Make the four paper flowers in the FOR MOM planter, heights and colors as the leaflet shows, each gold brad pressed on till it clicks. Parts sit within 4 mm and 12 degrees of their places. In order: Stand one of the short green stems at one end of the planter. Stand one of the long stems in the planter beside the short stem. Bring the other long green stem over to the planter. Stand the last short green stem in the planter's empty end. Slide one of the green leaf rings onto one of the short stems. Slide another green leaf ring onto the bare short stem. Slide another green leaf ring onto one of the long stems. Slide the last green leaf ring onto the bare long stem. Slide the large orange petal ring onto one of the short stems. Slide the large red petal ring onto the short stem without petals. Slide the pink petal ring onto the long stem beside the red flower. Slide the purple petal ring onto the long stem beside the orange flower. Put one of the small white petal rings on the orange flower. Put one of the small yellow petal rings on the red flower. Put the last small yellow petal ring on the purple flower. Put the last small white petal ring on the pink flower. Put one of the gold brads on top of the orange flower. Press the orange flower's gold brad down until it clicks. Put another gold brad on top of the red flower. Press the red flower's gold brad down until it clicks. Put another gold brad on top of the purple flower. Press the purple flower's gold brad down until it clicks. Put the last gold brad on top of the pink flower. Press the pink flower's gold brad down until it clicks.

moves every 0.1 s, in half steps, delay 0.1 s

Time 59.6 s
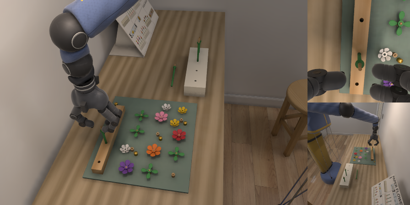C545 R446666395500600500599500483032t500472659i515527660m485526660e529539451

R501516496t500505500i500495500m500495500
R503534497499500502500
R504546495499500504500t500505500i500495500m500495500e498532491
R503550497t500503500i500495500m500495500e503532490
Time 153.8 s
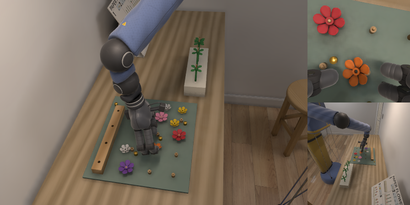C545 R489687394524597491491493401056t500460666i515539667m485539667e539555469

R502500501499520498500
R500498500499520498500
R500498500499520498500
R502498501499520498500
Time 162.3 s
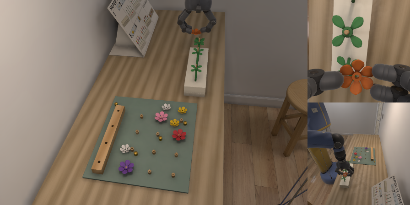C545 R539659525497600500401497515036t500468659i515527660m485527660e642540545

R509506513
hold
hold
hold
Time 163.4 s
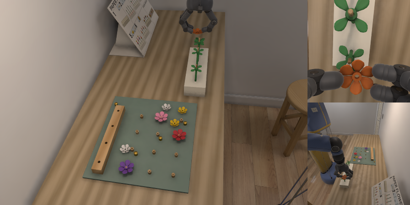C545 R540661528496600500401496516036t500468659i515527660m485527660e644540545

R508498488
R508498488
R506498487
R506498487
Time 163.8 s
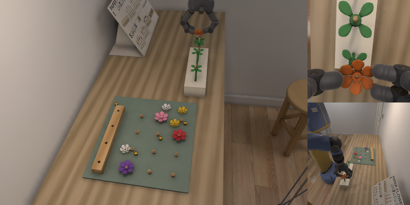C545 R542661526496600501401496516036t500468659i515527660m485527660e645540545

R505500489
R505502489499500498500
R505502491
R502502494
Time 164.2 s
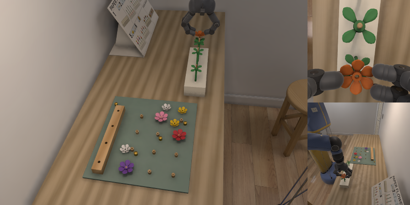C545 R542662524497600500401497516036t500468659i515527660m485527660e644541545

R501504496
R501506496
R503506497
R501506496
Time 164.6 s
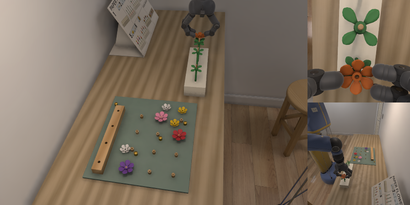C545 R543663524498600500401498516036t500468659i515527660m485527660e644542545

R501506498
R501508498
R501508496
R503506497
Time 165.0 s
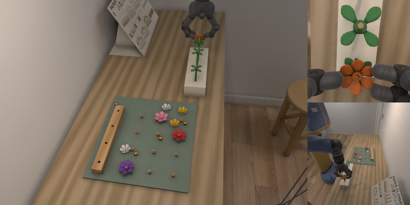C545 R543666524498600500401498516036t500468659i515527660m485527660e643543545

R503506497
R501504496
R501500496
R501498498
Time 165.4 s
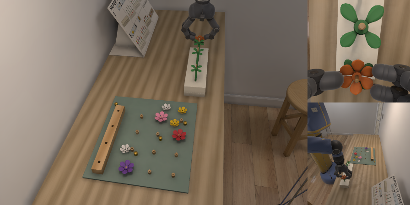C545 R543668524498600500401498516036t500468659i515527660m485527660e643543545

hold
R501496496
hold
hold
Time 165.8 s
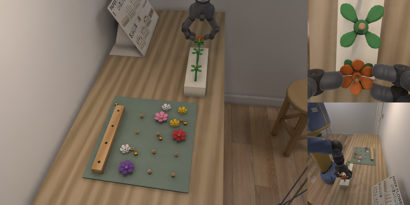C545 R543668524498600500401498516036t500468659i515527660m485527660e643543545

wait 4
Rt500501500i500501501m500500501
Rt500497504i500507505m500506505
Rt500492506i500510505m500511506
Rt500492505i500511505m500511505
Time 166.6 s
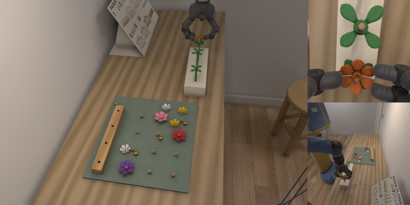C545 R543668524497600500401497516040t500467661i515530663m485530663e643543545

Ri500507503m500507503
hold
hold
R501494496
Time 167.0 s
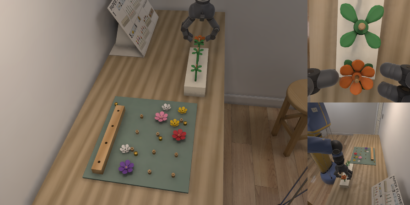C545 R543668524497600500401498516055t500461665i515539667m485539667e643543545

R500476492
R498454485502496501500t500499501
R495444469502484501500t500499501
R490444451500472500500
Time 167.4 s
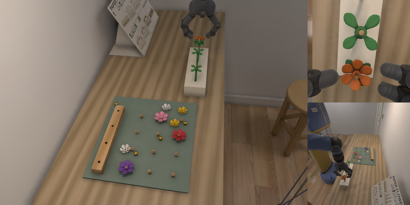C545 R542663523497600500401497515056t500460665i515539667m485539667e644542545

R488454442498466499500
R489468440499464498500
R488478442501464498500e464484495
R488482444500464500500e466468496
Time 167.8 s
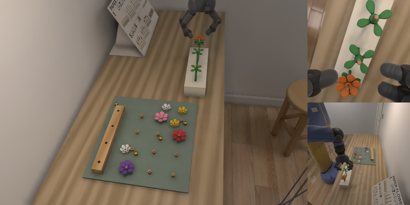C545 R540653510497600500401497487057t500460666i515539667m485539667e640539545

R491484445500464500500e470476495
R493486448501464498500e466486494
R492490450499464498500
R492490452498464499500e468488495
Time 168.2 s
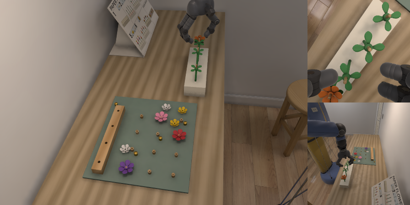C545 R538651499498600500407498463057t500460666i515539667m485539667e632533543

R491488453500464500500e467472492
R491492453500464500500e468478495
R491492453500466500500
R492492456500464500500
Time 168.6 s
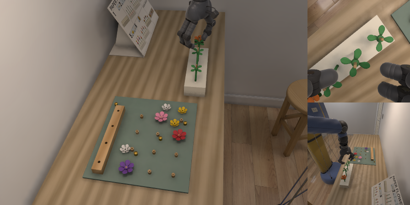C545 R535649488498600499423498436057t500460666i515539667m485539667e624529542

R492494456500464500500
R492496456500464500500
R490496455500464500500
R490498457500466500500e469496491
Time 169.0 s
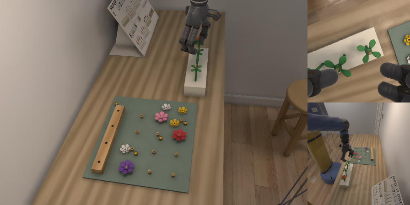C545 R533649480499600499441498419057t500460666i515539667m485539667e617529539

R492500458500466500500e470498489
R492502458500464500500e470502489
R494506458500464500500e469504486
R491506460500464500500
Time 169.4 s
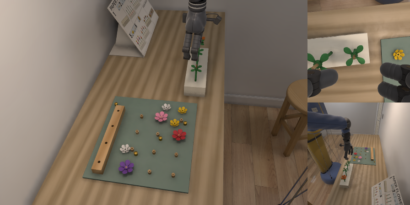C545 R531649470499600499469498405057t500460666i515539667m485539667e609528537

R493510460500464500500
R491508462500464500500
R491512462500464500500
R491512462500466500500
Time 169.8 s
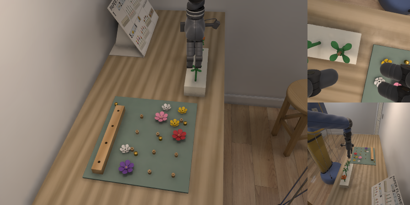C545 R529652462500600499497499400057t500460666i515539667m485539667e601529533

R491512462500466500500e467504484
R491514462500464500500e465504483
R491514462500464500500e467506484
R493516460500464500500
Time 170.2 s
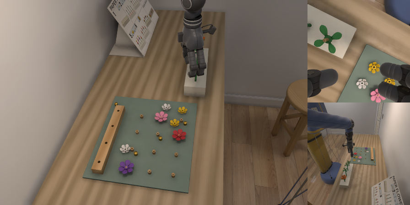C545 R527655455501600499521499402057t500460666i515539667m485539667e593529529

R491514460499464502500
R491514462499464502500
R491516460500464500500
R491516460500466500500
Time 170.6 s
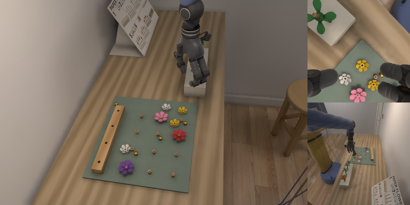C545 R524660446501600499551499414057t500460666i515539667m485539667e585531524

R489518459499466502500e466508475
R489518459499464502500
R489518459499464502500
R489518459502464501500
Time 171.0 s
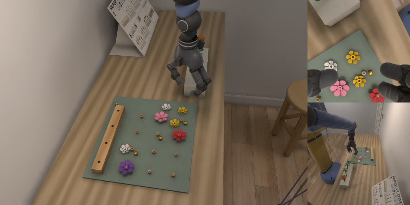C545 R521664437501600499573499431057t500460666i515539667m485539667e577533518

R490520455502464501500
R489522453499464502500e471532472
R487522452499466502500
R486522450500466500500
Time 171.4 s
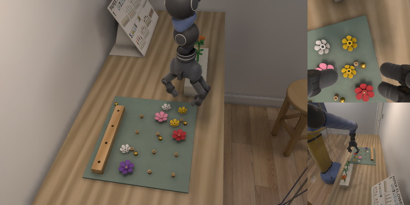C545 R519669429501600500587500451057t500460666i515539667m485539667e569537511

R487526446500464500500
R486530443499464502500
R483538438499466502500
R484546437499470502500
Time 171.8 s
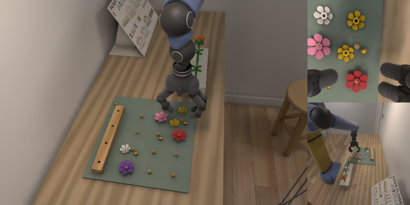C545 R515677416500600500598500480057t500460666i515539667m485539667e560542502

R488548450499482502500
R493542467e481530471
R499530483
R498516491
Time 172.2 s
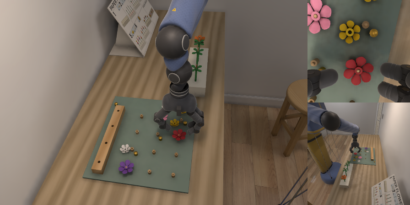C545 R513687406500600500600500492057t500460666i515539667m485539667e552549492

R501506496500500500500
hold
R501498498
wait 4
R502498499
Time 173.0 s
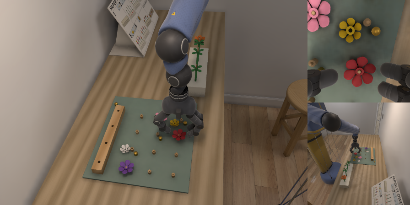C545 R512689406500600500600500492057t500460666i515539667m485539667e552551491

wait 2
R502510494500516500500t500502498i500497495m500497495
R504522493500528500500t500505493i500495493m500495493
R504522493500522500500
R501516496502512501500i500496497m500496497
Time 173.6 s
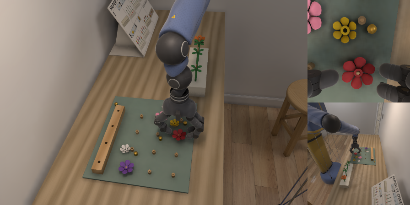C545 R513691406500600500599499483053t500461664i515537664m485537664e552554491

R501510496i500496499m500496499
Rt500501500i500495500m500495500
R501498498t500502500i500495500m500495500
Rt500503500i500495500m500495500
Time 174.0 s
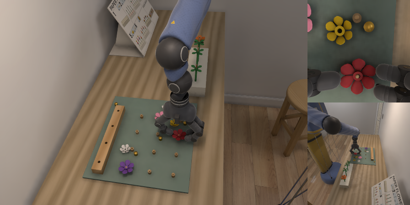C545 R513694405500600500597500476044t500465658i515531660m485531660e552557490

Rt500503500i500495500m500495500
Rt500506500i500501500m500501500
Rt500502500i500499500m500499500
R501498498t500503499i500499499m500498499
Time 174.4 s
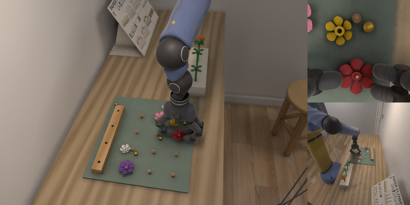C545 R513694405500600500597500476038t500467659i515527660m485527660e552556490

R503492497i500497499
R502484499i500497499m500496499
R501474498t500503499i500497499
R501470498t500502499m500498499
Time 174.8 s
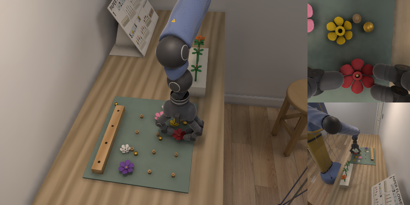C545 R513693405500600500597500476036t500469659i515528660m485527660e552555491

R501480498500500500500
hold
Ri500498500m500499500
hold
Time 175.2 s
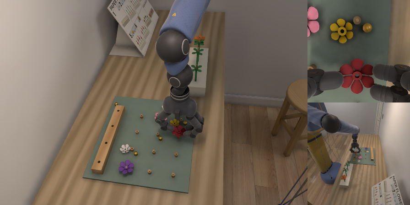C545 R513689406500600500597500476036t500468659i515527660m485526660e553553492

R504496499
R512486516
R523474536
R533462558e543466557
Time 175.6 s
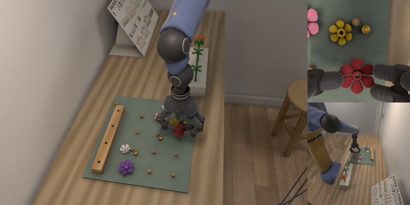C545 R514689406500600500597500476036t500468658i515527660m485527660e554552493

R543454573e556456569
R542450582499498498500e566458572
R542452584499498496500e569460569
R539454585i500497499m500498499e572460566
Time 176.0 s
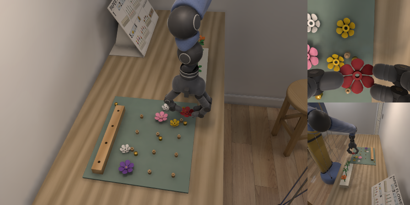C545 R522679423500600500597500476036t500468658i515527660m485527660e566544508

R537456584499500496500t500503499e577466563
R534456588e580464560
R536460590501498496500e585466559
R533464591e583470552
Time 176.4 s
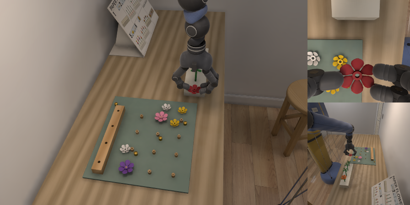C545 R530669443502600499597498477036t500468659i515527660m485527660e583534522

R528466588501500498500e580472545
R522474571e567478535
R516480551e547486523
R510488530m500498500
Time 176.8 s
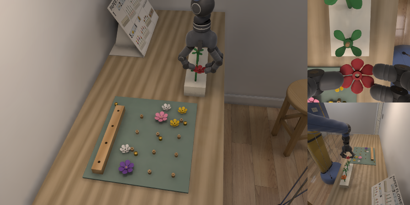C545 R536663461503600499597497477036t500468659i515527660m485527660e600528532

R504492514
R501494504
hold
hold
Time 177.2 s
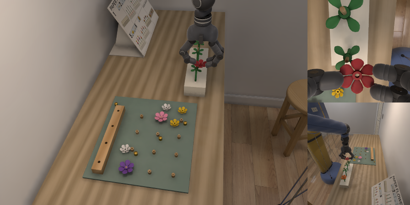C545 R538661467503600499597497477036t500468659i515527660m485527660e604527534

R503498497
hold
hold
R498498499
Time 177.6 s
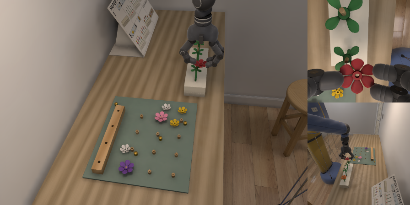C545 R538661467503600499597497477036t500468659i515527660m485527660e604527534

R497498503
R494496505501500498500
R494496507
R494498507
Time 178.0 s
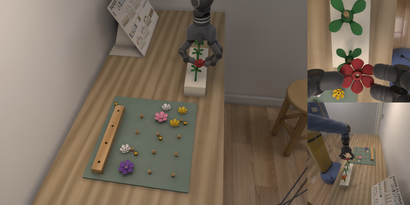C545 R537661469504600499597496477036t500468659i515527660m485527660e604527534

R496500507
R496500505498500499500
R494500505
R494500505
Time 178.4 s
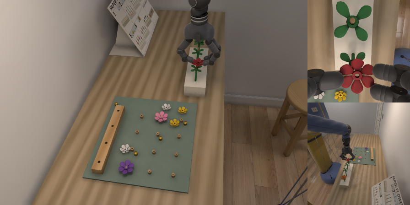C545 R536661471505600498597495477036t500468659i515527660m485527660e604527534

R497502503
R498502501
R498504499
R501506498
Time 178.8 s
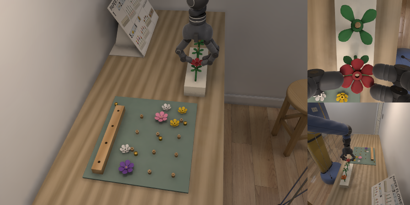C545 R535662472505600498597495477036t500468659i515527660m485527660e604528534

R501508498
R501508498
R501506496
R501506496
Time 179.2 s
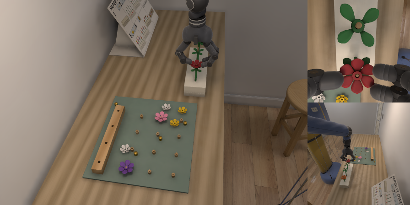C545 R535665472505600498597495477036t500468659i515527660m485527660e604529534

R501508496
R501508498
R501506498
R503506497
